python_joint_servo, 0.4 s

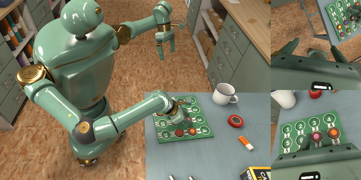R joints 97 3 -80 76 -141 64 11, 658 145 26, 47 53 -70, 75 -66 0, 37. L joints 37 83 22 141 -121 129 14, 392 336 152, 36 -11 -92, 8 -99 15, 110. Torso joints 150. Camera 792 -361 709, -46 51 -73, 74 67 0
right.servo_j([1.691, 0.054, -1.393, 1.335, -2.461, 1.122, 0.191])
right.gripper.move(0.037)
left.servo_j([0.650, 1.448, 0.386, 2.458, -2.117, 2.243, 0.236])
left.gripper.move(0.110)
torso.move(0.150)

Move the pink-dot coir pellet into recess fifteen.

right.servo_j([1.723, 0.086, -1.385, 1.396, -2.454, 1.162, 0.202])
right.gripper.move(0.033)
left.servo_j([0.653, 1.450, 0.383, 2.459, -2.113, 2.239, 0.239])
